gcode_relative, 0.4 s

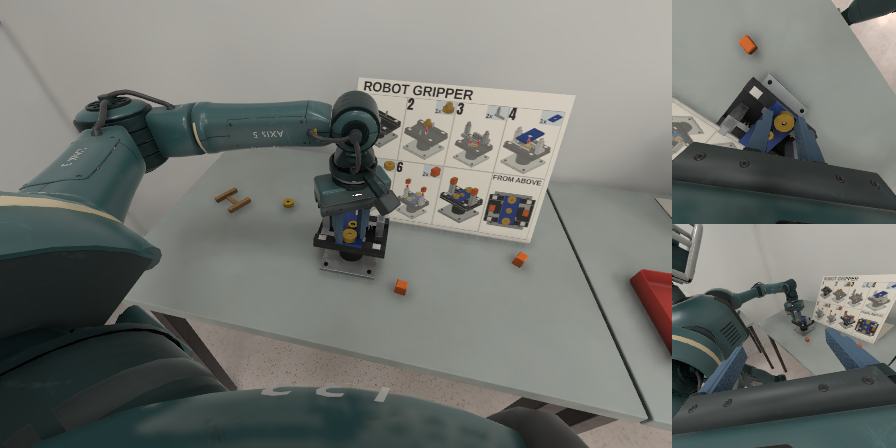R 280 -302 363, 17 97 -19, 98 -18 -5, 110. L 416 219 104, 0 0 -100, -76 65 0, 31. Base. Head 33 45. Camera 98 44 485, 60 38 -70, 54 -84 0

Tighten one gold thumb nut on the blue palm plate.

T2 G91 G1 X-0.3 Y0.3 Z0.0 A0.0 B0.1 C48.0 S31.1
